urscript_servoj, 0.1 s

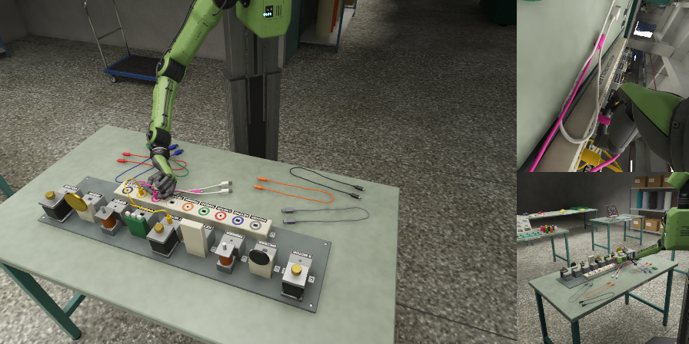R joints -7 42 62 14 -33, 479 -567 58, 60 -70 -38, 76 65 -1, 8, tips 17 30 106, 18 61 109, 7 45 63, -10 43 56. Torso joints 808. Base. Camera 1281 -505 796, -70 27 -66, 36 93 -1
servoj([-0.1254, 0.7273, 1.0783, 0.2364, -0.5742])
rq_move(233)
set_thumb([0.017, 0.030, 0.106])
set_index([0.018, 0.061, 0.109])
set_middle([0.007, 0.045, 0.063])
set_ring([-0.010, 0.043, 0.056])
set_torso([0.808])
set_base([0.000, 0.000, 0.0000])

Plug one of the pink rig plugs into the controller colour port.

servoj([-0.1771, 0.7506, 1.1398, 0.2336, -0.5532])
rq_move(221)
set_thumb([0.018, 0.028, 0.106])
set_index([0.017, 0.067, 0.108])
set_middle([0.007, 0.043, 0.070])
set_ring([-0.010, 0.042, 0.062])
set_base([0.000, 0.000, -0.0002])
